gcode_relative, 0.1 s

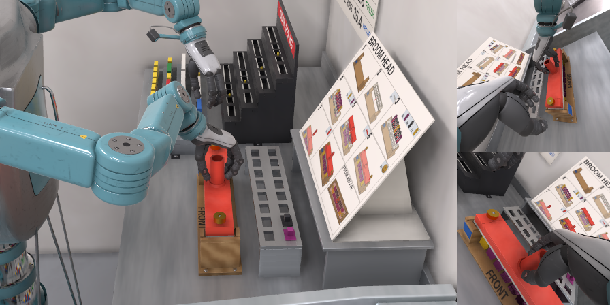R 509 -14 130, 0 -1 -100, 96 27 0, 30, tips 14 24 124, 24 70 125, 6 69 125. L 487 186 214, 0 0 -100, -62 79 0, 40, tips 15 -19 124, 24 -74 125, 6 -74 125. Base. Camera 460 -1185 899, 5 85 -52, 100 -5 2

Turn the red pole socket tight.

T1 G91 G1 X-0.1 Y-0.9 Z-0.8 A0.0 B0.4 C11.1 S36.0
T1 M100 (thumb) 0.4 2.3 0.0
T1 M100 (index) 0.0 -2.8 0.0
T1 M100 (middle) -0.1 -1.7 0.0
